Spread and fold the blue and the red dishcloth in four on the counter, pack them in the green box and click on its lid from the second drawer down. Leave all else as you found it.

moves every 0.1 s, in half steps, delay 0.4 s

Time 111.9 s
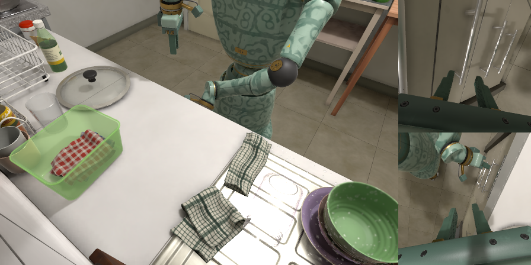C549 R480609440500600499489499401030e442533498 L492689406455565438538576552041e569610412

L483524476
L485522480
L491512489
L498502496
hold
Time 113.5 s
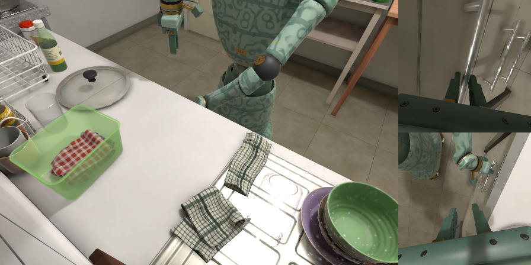C549 R480609440500600499489499401030e442533498 L483699397454564438538577552017e560614425

hold
L500498500500500500495
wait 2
R506504499500498500504 L512498515502500498500
R512510496500498500510 L522498529503500496500e513496478
R517514494498498502500 L537498550507500493500e520496471
R520514495496498502508 L547498565509502491500e527498472
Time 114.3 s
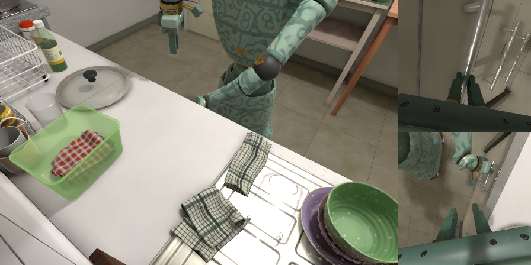C549 R480609440500600499489499401030e442533498 L483699397454564439537577552012e560614425

R521518493496498502500 L551498570511502491500e529502476
R523522491496498502510 L551498568511502491500e528504482
R527526488496498502500 L554498572511500491500e528508486
R531528488496498502512 L556498573511500491500e527512492
R533532488496496502500 L556498573511502489500e526514497
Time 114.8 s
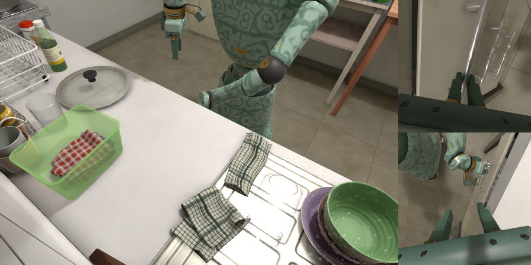C549 R483613438499600499491498400048e443535495 L489699406456568441540573556012e564614420

R534534485495496505511 L556500571511502489500e524514499
R534534485495496505500 L556500571511500491500e523516503
R532532486494496503509 L558500575511500491500e523518507
R531528488494498503500 L558500575511502489500e523520509
R529526488496498502507 L560500575513502488500e524520513
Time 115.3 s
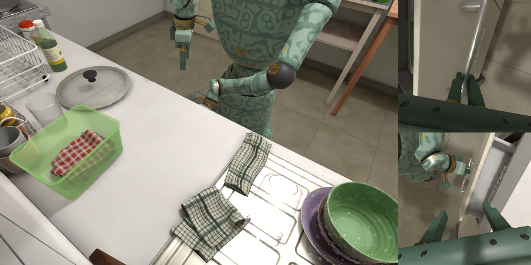C549 R490620435497600496493495400070e446538488 L503700425462577449545564563012e572617417

R525522489496498502500 L560502573511502489500e522520515
R521520491496498502505 L558502571511500489500e520520518
R519518493496498502500 L555502565511500489500e518520518
R517514494498498502503 L548502556511502491500
R513510494498498502500 L540502543507502491500
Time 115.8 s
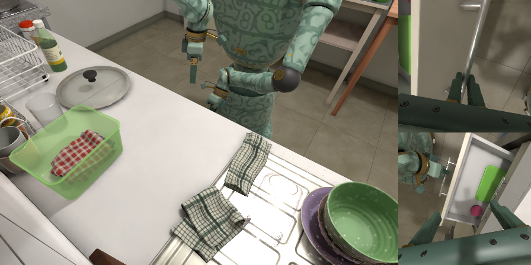C549 R498629431494599492496491400097e452543479 L517700444467584458549554569012e578622419

R510508497 L530502532505500491500
L520502516
R502500500
hold
hold
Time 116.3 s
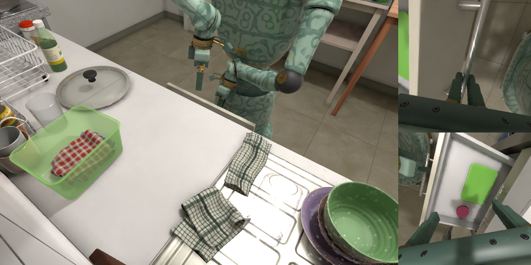C549 R502634429492599489498489401105e456546474 L528700460472589465552545572012e583626424

R499518496502488500500 L508500501501502496524
R499538492502474500500 L510494501
R499550490504468499500 L514478502509500493500
R497550490504466499500 L516464502517500488500e506484469
R496552488504464499500 L522454497520500483500e509476459
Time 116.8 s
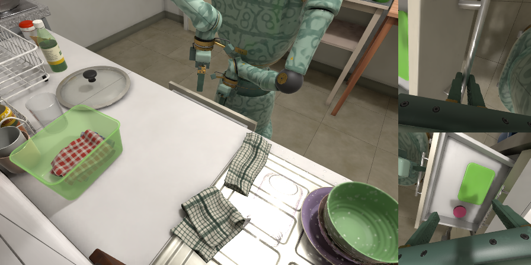C549 R503634428492599489499489401105e456546474 L530700462473590466553543573012e583627425

R496554488504464499500 L529450490522500483500e516472454
R496554488504464499500 L539446473518500486500e531464446
R497554490504464499500 L546444454515500488500
R496552488504464498500 L549446439513500488500
R496554488506464499500 L546452432513498490500
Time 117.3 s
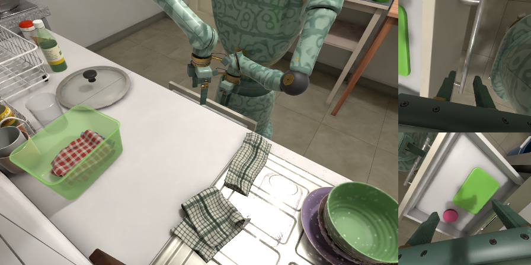C549 R502648425495599491530493405105e458554471 L535692462482596477557529577036e585624419

R496554488504464499500 L536460421511496493500
R497552490504464499500 L527468410507496493503
R495552491504464499500 L518474407505496495500
R494554489504464499500 L516478405505494495500
R496554488504468499500 L516478405505494495500
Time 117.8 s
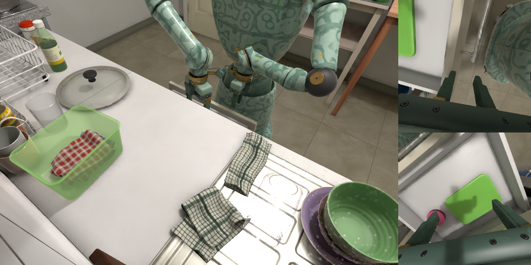C549 R501663422498600495559497420105e461565468 L546678448492599491558512580036e598612403

R494558489502474500500 L514478405505494495500
R493568489500484500500 L514478409505496495500
R490578487e531578508 L513478418505496495500
R492576487e534578512 L510482434504496498500
R493566491 L508488455
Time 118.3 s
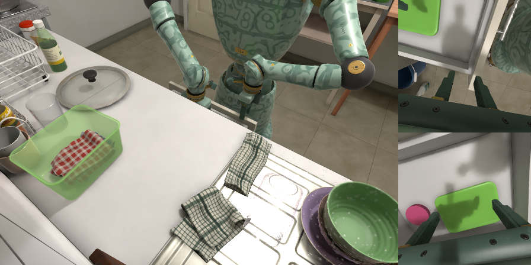C549 R500678419500600500581500442105e467576466 L551671423497600496555505583039e613597393

R495548493 L505494477500498498500
R498534496
R500526498 L500500500
R500522500
R500512500
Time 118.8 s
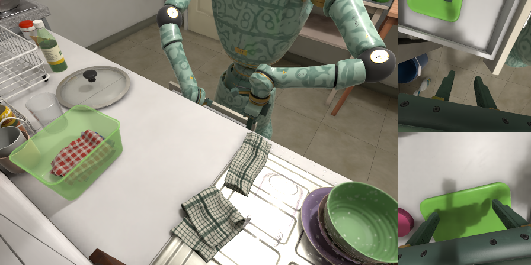C549 R498697416500600500584500446105e475594468 L554667405499600500552500585039e621589391

hold
hold
R510502501500518498500
R520500501500538498500e503510506
R527502503500548500500e507512505
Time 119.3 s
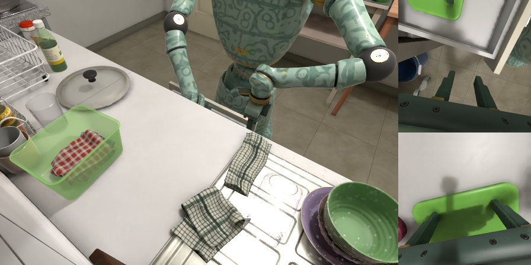C549 R497702416499600500584500446105e481600469 L554667405500600500552500585039e620589391

R522500499500550500500
R522500499500552498500
R520500499500552498500
R520500499500550500500
R520500495500550500500
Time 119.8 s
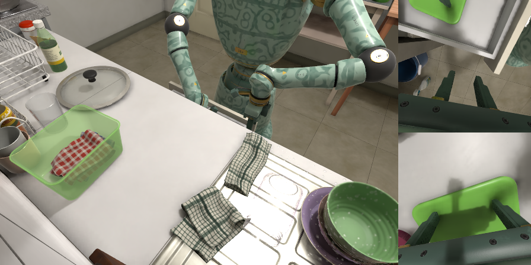C549 R501702416499600500567500426105e482601469 L554667405500600500552500585039e620589391

R518500496500550500500
R516500498500550500500
R514500498500548500500
R514500496500548500500
R511500494500550500500
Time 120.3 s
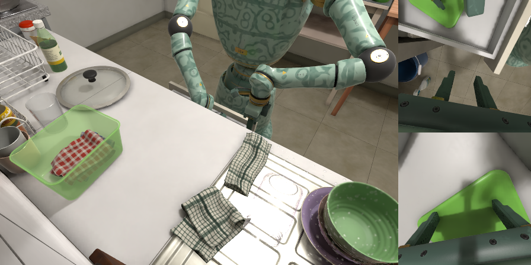C549 R507702415500600500522500402105e486603468 L554667405500600500552500585039e620589391

R509500495500550500500
R508500497500550500500
R508500497500548500500
R508500497502548500500
R506500497502548500500
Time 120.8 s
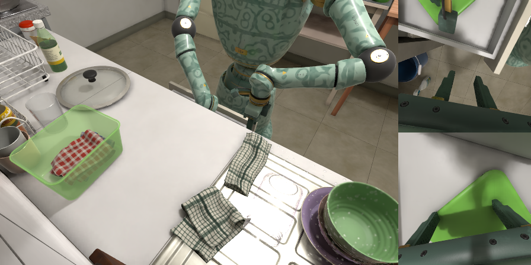C549 R510702414500600500480500402105e488603468 L554667405500600500552500585039e620589391

R506502497500546500500
R504502498500542500500
R502500500500526498500
hold
hold
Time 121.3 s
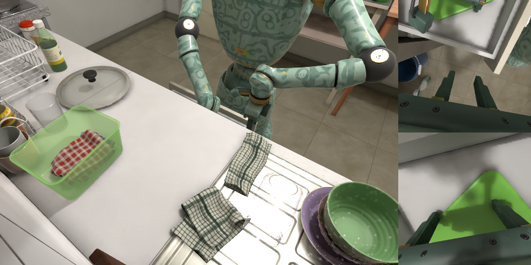C549 R511702413499600500436499423105e491605468 L554667405500600500552500585039e620589391

hold
R499502496502516500500
R501502490502532500500
R505502489502538500500
R503502490500540500500
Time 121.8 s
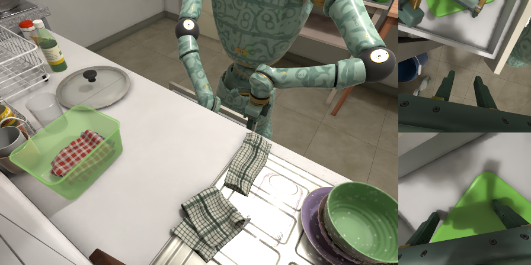C549 R512702412500600499428499431105e491605468 L554667405500600500552500585039e620589391

R501502490500540498500
R499502490500540498500
R501502492502534500500
R503500492500526498500
R501498496500520498500
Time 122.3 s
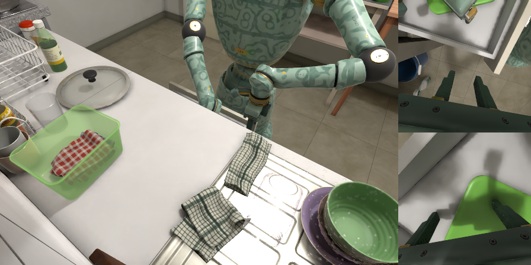C549 R512702409499600499411499455105e497606468 L554667405500600500552500585039e620589391

R498500498500514498500
R498500500e501506504
Re495506505
hold
R500500502500500500500
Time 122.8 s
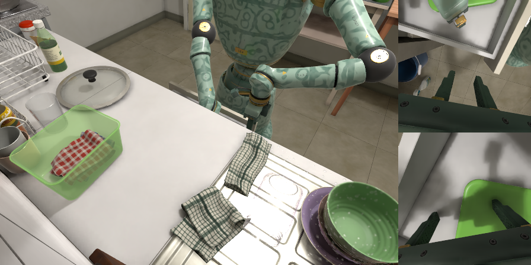C549 R512702407500600500402500479105e507606468 L554667405500600500552500585039e620589391

hold
hold
R502480498 L495504505500498500500
R498462500500498500495 L487510510500496500500
R485462510500490500500 L479516513500494500500
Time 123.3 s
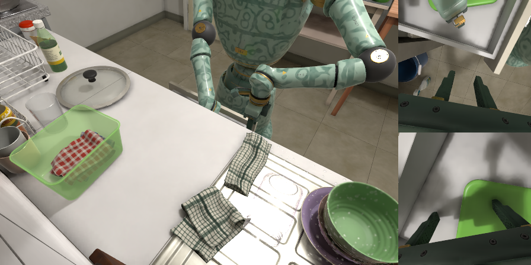C549 R512702408500600500402500480105e507607468 L554667405500600500552500585039e620589391

R478470519500480498492 L476518515500492500500
R469482524500472498500 L472522520500490502500
R459492529500466500492 L469526522500490502500
R458496532502462500500 L465528523500490500500
R458496532502462500493 L463528525500488500500
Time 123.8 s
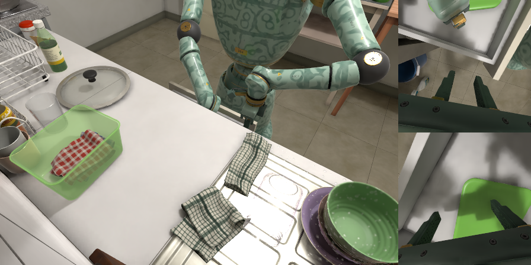C549 R510696408499600499403499476092e493607470 L551670407500600500549500587039e618591391

R457496530500462500500 L463528525500488500500
R458496532500462500492 L465530525500488500500
R457496530500464500500 L463530525500488500500
R457496530500464500492 L463528525500488502500
R457496530500462500500 L465528525498488502500
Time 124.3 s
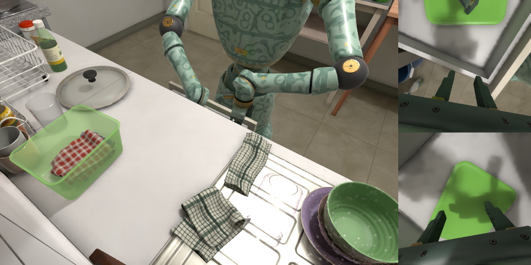C549 R500694416500600500416500446077e476606475 L542677413500600500540500592039e608597392

R458496532500462500492 L465528523498488500500
R458496532500464500500 L467528522500490500500
R457498530500464500493 L468524520500490502500
R457496530502462500500 L474520517500492502500
R459496529502462500494 L478518515500492500500
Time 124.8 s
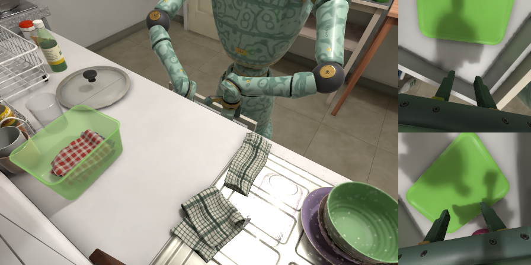C549 R488693424500600499440499420053e463603481 L532685419500600500529500596039e597604397

R463498527500466500500 L483512510500494500500
R469498522500474500500 L487508508
R479496513500484500500 L495504505
hold
R500500502
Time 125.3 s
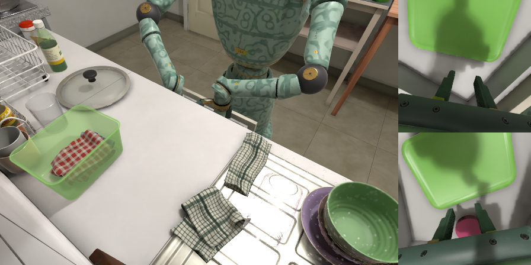C549 R477692432500600500470500405040e453599487 L524691424500600500522500598039e589609402

R502500502
hold
hold
R500514500 L499514496500498500500
R500530500 L499530492
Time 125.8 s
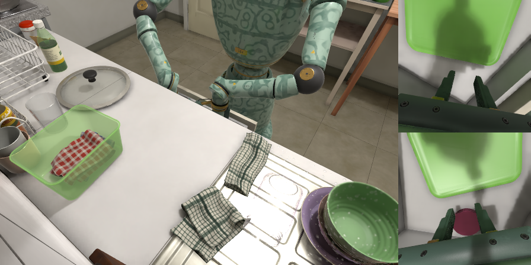C549 R474692434500600500480500402040e450597490 L523692424500600500521500598039e587610403

R502538502 L499538492
R502536500 L499536492
R502532500 L499530494e491508509
R500524500 L499524496e491504507
R500520500 L500520498
R500518500 L500518502
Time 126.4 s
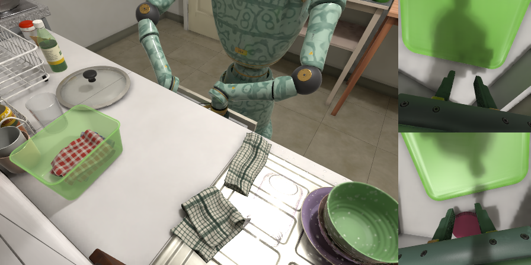C549 R474697434500600500480500402040e453600490 L523698423500600500520500598039e586612405

L500510502
hold
R500502500
hold
hold
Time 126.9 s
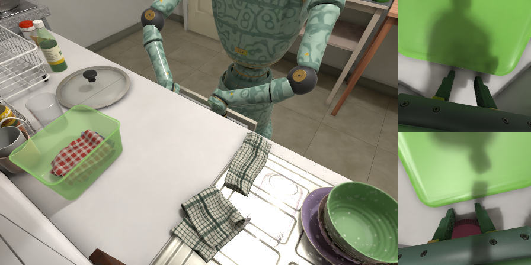C549 R474704434500600500480500402040e457605489 L523704422500600500520500598039e584614408

R502498500 L498500502
R506494499 L496496502
R510494499 L490494503
R512494498 L486494504
R516498498 L486498504
R514498498 L486500502
R510500499
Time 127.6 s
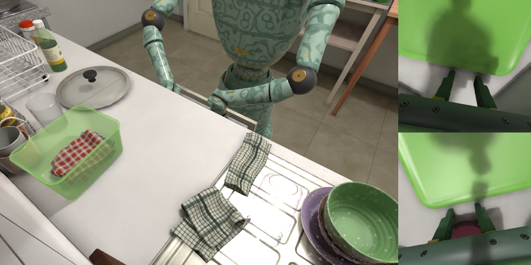C549 R474704434500600500480500402040e457605489 L523704422500600500520500598039e584614408

L492498503
R510498499
hold
hold
hold
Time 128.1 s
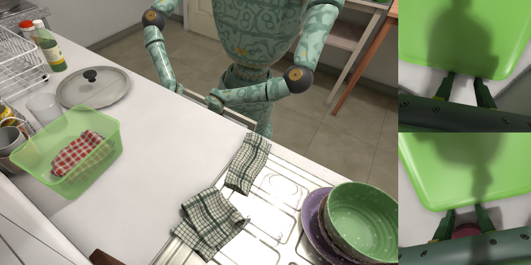C549 R476704434499600500480500402040e458605488 L520704422500600500520500598039e582614409

R512498500 L492496503500502502500
R515492508500510498500 L492492499500510502500
R518486518499520496500 L491486495501520504500
R521482523499524496500 L489480493501526504500
R523482523499526496500 L489480493501526504500
R523482523499526496500 L489480493501526504500
R523480521499524496500 L489478495501524504500
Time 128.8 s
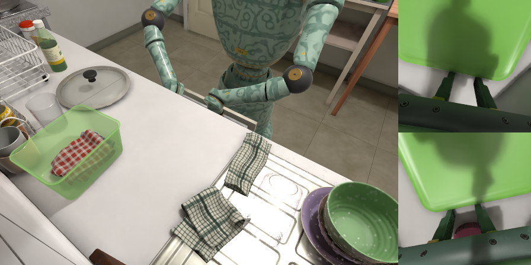C549 R477703435498600500475500403040e457604488 L520703422501600500525500597039e581614409

R520472516499514496500 L492470501500516502500
R517462510 L495462509
R517450508 L498450514
R519438510 L500438516
R522432515 L505430522
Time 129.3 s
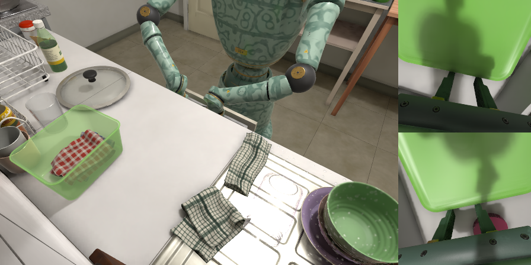C549 R481698442499600500453500412040e451602494 L519698419501600499547500588039e582610405

R527426521 L510426527
R532418526 L514416532502500504500
R534408528 L519408534e512452468
R533400520 L518400528
R532398510 L514396516
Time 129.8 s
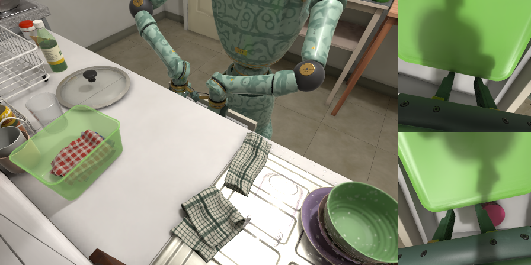C549 R483684445499600500452499412040e446596495 L522684422501600499548500588039e584605401

R526396499 L511394505
R525396493 L508394497
R523394489 L507394495
R523394489 L509394495
R523394489 L509394495
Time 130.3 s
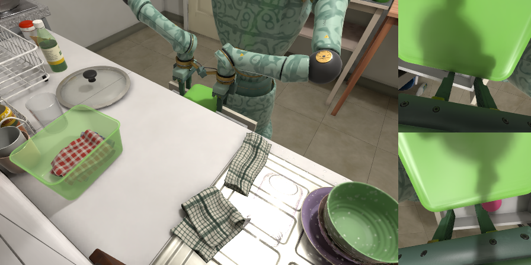C549 R489660450499600500452499412040e439583497 L527660427501600499548500588039e587592392

R520398485 L507396491
R511408478500498498500e506456487 L498406482
R500422466 L486420470
R481452446 L465452450
R465480430498500496500 L449480434501500504500
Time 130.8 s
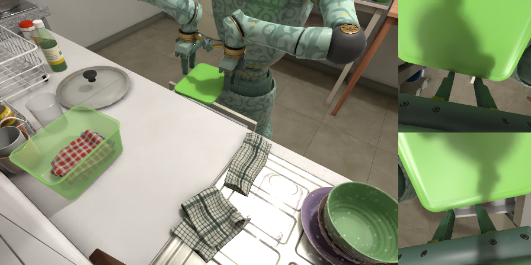C549 R493633448499600500452500412040e438567494 L531633425501600499548500588039e590573386

R456498423 L438496425501502504500
R451500422498500496500 L436498424
R453498421 L438498425501500504500e467520508
R453498421498500498500 L438498425501500504500
R453500421 L438500425501502504500
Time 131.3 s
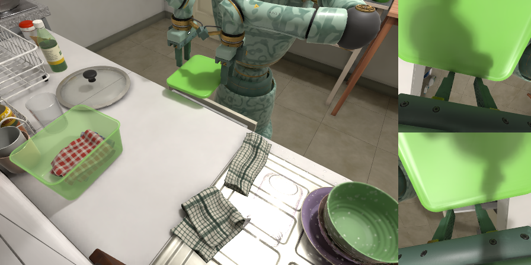C549 R485620433499600501450500413040e441558490 L523620410501600499550500587039e590563386

R454500423496500499500 L438500427
R456500425 L441500431
R459502433498500498500 L443502437501500504500
R471508447 L456510453
R481516460 L468516468498500502500
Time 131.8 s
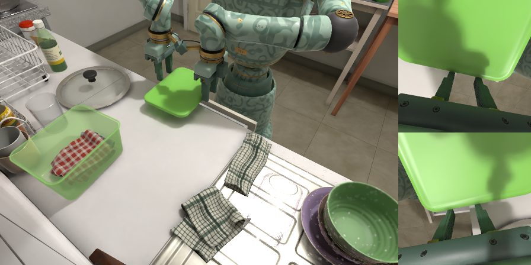C549 R472620415499600501449501414040e445558483 L509620391501600500552499586039e582566388

R490524471496498499500 L477522479
R493528479 L480526486
R496528482 L483528490501500504500
R498524484 L485524492
R503514490 L490514497
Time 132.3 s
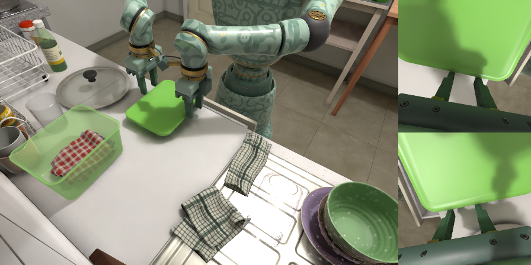C549 R462623402499600501448501415040e454560474 L499623377501600500552500585039e569568393

hold
L495498507
hold
R506498499 L497498504
R499496504 L504496499
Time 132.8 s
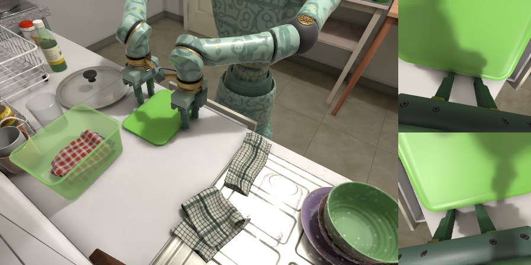C549 R459629398499600500448500415040e458564470 L496629374501600500552500585039e565572396

R491492509 L512492496
R487470510 L515472494
R495450511 L512454498
R516448530 L520452518
R535464554 L533462540
R549478570 L546478561
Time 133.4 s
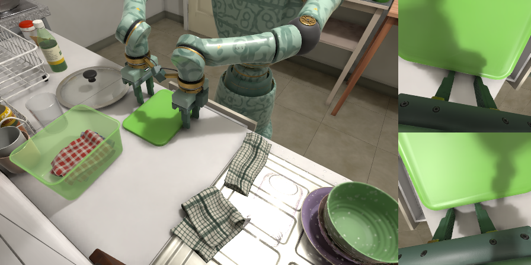C549 R459629399500600500448500414040e457564471 L497629373500600500552500585039e566572395

R559488579e454496550 L556492573
R563494585 L559500581
R564498587 L559502581
R564496587 L559506581502500500500
R564496587 L557514581502500500497
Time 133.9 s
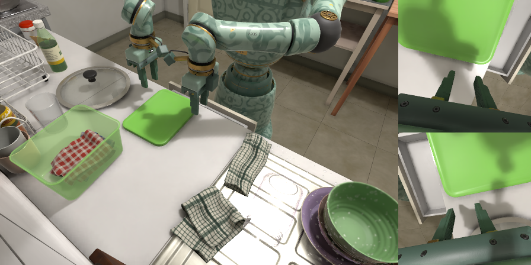C549 R464619409500600499448499414040e448557480 L504619380499600499552501585039e576567390

R563496585 L555526580
R563498585 L552536578500502500490
R563498583 L550544576498504500500
R558496577 L545550571496506502492
R546498561 L543558567496506502500
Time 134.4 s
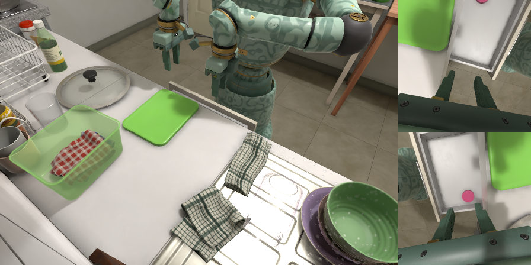C549 R481618431499600499448499414040e440557491 L520621401499600499552501585036e591567386

R532500542 L540564563496506502492
R517500522 L538566562496504502500
R505498507502500500500 L536566560496504502490
L536568558496506502500
L535572554497506504500
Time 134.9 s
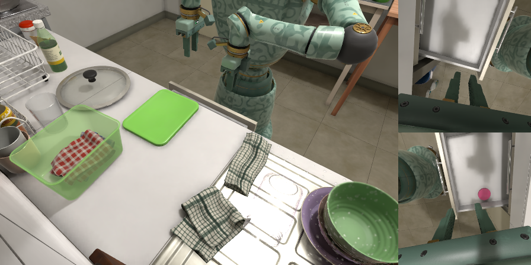C549 R496617450500600499448499414040e438557495 L532633420497600496555505583018e596573386

R502500502 L533576550495504505500
L530578546491500507500
L530580543489500507500
L527580539491500507500
L522578533491500507500
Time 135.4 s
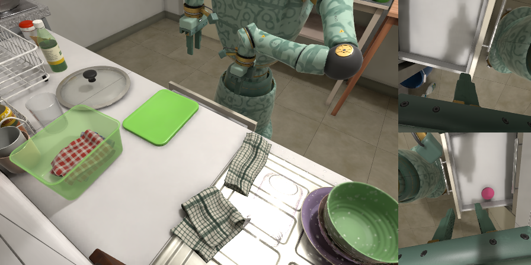C549 R497617453500600500448500414040e438558494 L542652435494600493559509580000e596588389

L519576526491500507500
L512570517491500507500
L505562505493500507500
L500550500495500505500
L498538498496500502500
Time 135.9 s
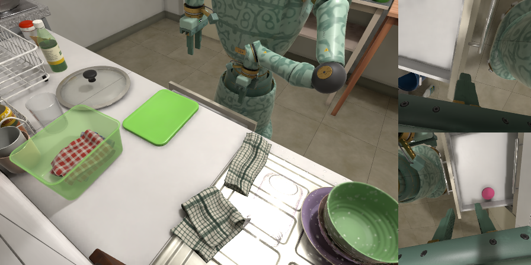C549 R498617453500600500448500414040e438558494 L549673446488598484558520579000e598606398

L498522498498500502500
hold
hold
hold
hold
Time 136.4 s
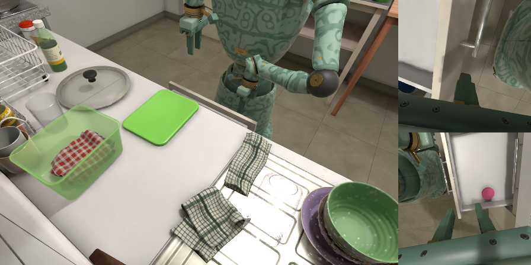C549 R498617453500600500448500414040e438558494 L551689447484596478557527578000e600614404

L490498487494500503500
L480498472489500507500
L476500467487500510500
L473500465487500510500
L471498461489500509500
L463498450487500510500e487486490
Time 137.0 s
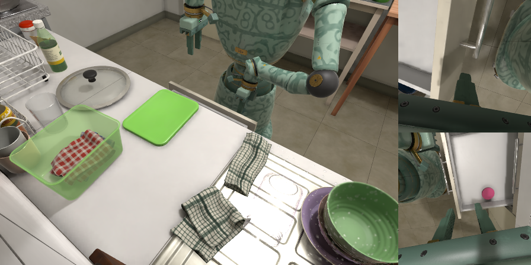C549 R498617453500600500448500414040e438558494 L550690446483596477557529577000e600614404

L456498443487500510500
L451498434485500510500
L446496428483500512500
L446496426481500512500e479486491
L444496427483500512500
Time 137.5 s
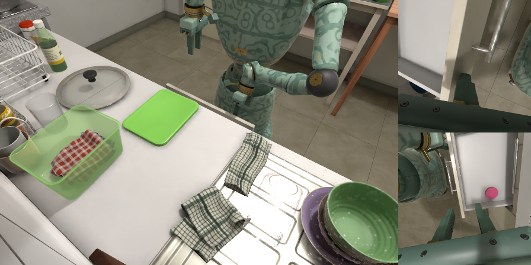C549 R498617453500600500448500414040e438558494 L543690436475591467554541574000e599613403

L444496427483500512500
L446496426483500512500
L448496428483500510500e474490499
L446496428483502510500e470490500
L446496428483502512500e470494502
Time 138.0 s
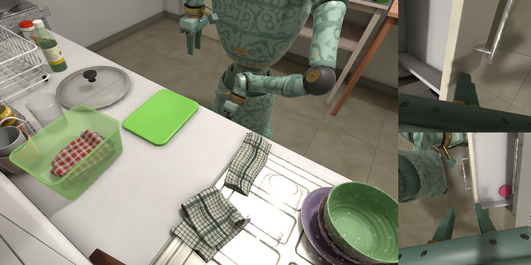C549 R498617453500600500448500414040e438558494 L529690418466583455549556567000e594609401

L449496430483500512500e471498506
L451498434483500512500e469500510
L456496441485500510500
L463496450489500507500
L473498463493500505500
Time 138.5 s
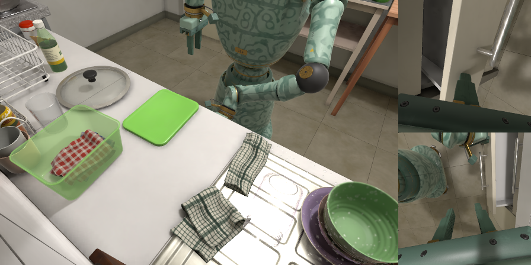C549 R498617453500600500448500414040e438558494 L513690397457570443541572556000e586607401

L480498472495500505500
L483498478496500502500
L483498478496500502500
L485498478496500502500
L489500481
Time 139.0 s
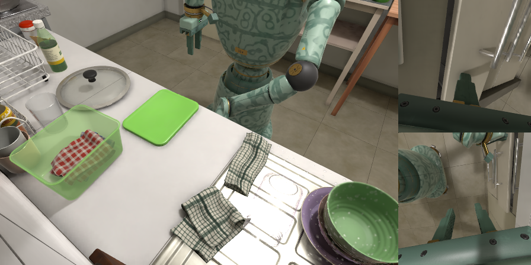C549 R498617453500600500448500414040e438558494 L504690384452561436536580549000e581607403

L493500491
hold
L495500493498500500500
hold
L497498494
